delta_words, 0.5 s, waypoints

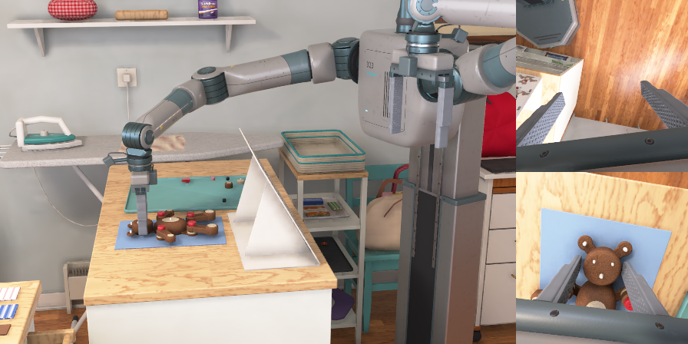R -326 711 1857, 0 100 0, -14 0 99, 68. L 320 338 1390, 0 100 0, 48 0 -87, 128. Base. Camera 736, 0 29 96, 100 1 0

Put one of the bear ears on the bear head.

R up 28 near 1 tipaway 0 L right 0 B500500500
